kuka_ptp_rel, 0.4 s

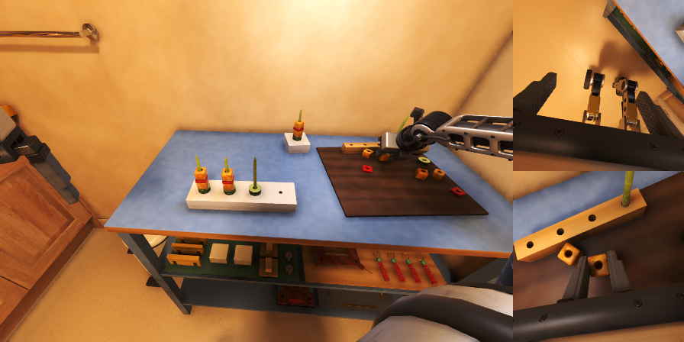R joints 73 94 -93 84 -112 37 41, 413 -666 862, 50 -36 -79, -58 -81 0, 25. L joints 109 45 -87 108 -72 101 -115, 397 169 1054, 0 0 -100, 0 -100 0, 110. Torso joints 373. Camera 116 -38 1255, 68 -34 -65, -44 -90 0

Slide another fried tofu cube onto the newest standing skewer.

R: PTP_REL {A1 2.50, A2 3.22, A3 6.76, A4 16.17, A5 -7.41, A6 13.60, A7 10.35}
R: GRIP(24.5)
L: PTP_REL {A1 0.00, A2 -0.07, A3 -0.01, A4 -0.07, A5 0.00, A6 0.01, A7 0.00}
